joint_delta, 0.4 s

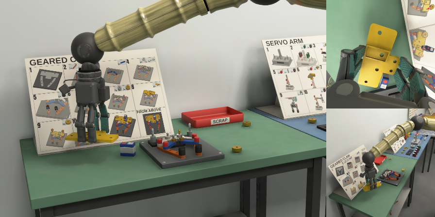R joints 104 -4 43 48 -45 -68 12, 963 85 835, 1 0 -100, 41 -91 0, 75. Torso joints 569. Base. Camera 55 869 1188, 62 -74 -24, -77 -63 -4

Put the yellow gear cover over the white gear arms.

R585537422640571566892490 B500500500
